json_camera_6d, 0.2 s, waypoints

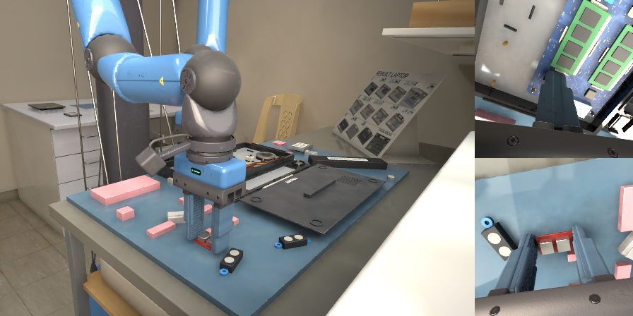R -45 115 471, -5 95 30, -78 -23 58, 42. L -87 20 715, -5 95 30, 90 17 -40, 0. Base. Camera 277, 5 -95 -30
{"right": {"position": [-0.045, 0.115, 0.471], "rotation": [-0.622, 0.203, -0.756, -0.781, -0.226, 0.582], "gripper": 0.042}, "left": {"position": [-0.087, 0.020, 0.715], "rotation": [0.428, -0.246, 0.870, 0.902, 0.171, -0.396], "gripper": 0.000}, "base": [0.000, 0.000, 0.000]}

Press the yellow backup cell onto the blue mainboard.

{"right": {"position": [-0.045, 0.114, 0.471], "rotation": [-0.622, 0.202, -0.757, -0.781, -0.225, 0.582], "gripper": 0.042}, "left": {"position": [-0.087, 0.019, 0.716], "rotation": [0.429, -0.247, 0.869, 0.902, 0.172, -0.396], "gripper": 0.000}, "base": [0.000, 0.000, 0.000]}
